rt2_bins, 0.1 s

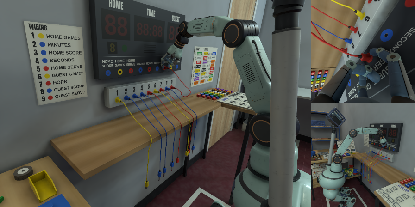R 598 -174 1133, 48 -1 -88, 88 0 48, 39, tips 0 27 99, 25 12 147, -24 11 146. Base. Camera -92 719 1262, 62 -72 -32, -74 -67 5

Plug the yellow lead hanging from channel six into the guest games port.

0 126 128 131 129 129 127 186 128 128 128 127 128 127 129 129 128 128 128 128
